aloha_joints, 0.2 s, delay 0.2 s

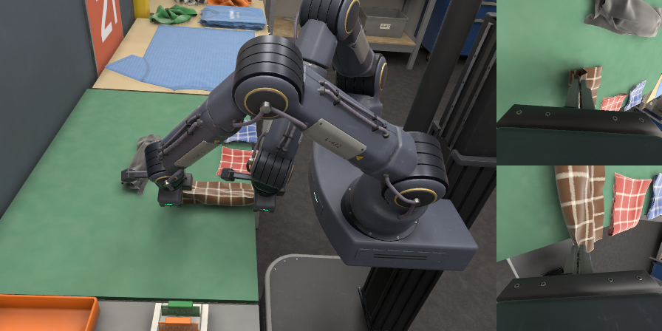R joints -59 68 -9 97 -24 62 73, 308 31 781, 0 -54 -84, 0 -84 54, 2. L joints -3 56 1 89 21 36 -14, 518 30 781, 0 -54 -84, 0 -84 54, 3. Torso joints 474. Base. Camera 388 756 1443, -4 -79 -61, -100 0 7
[-0.058, 0.981, 0.009, 1.560, 0.374, 0.623, -0.242, 0.02, -1.034, 1.191, -0.165, 1.690, -0.415, 1.077, 1.267, 0.02, 0.474, 0.000, 0.000, 0.000]

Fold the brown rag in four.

[0.107, 0.997, 0.075, 1.560, 0.392, 0.644, -0.386, 0.02, -1.067, 1.329, -0.149, 1.502, -0.385, 1.210, 1.277, 0.00, 0.474, 0.000, 0.000, 0.000]
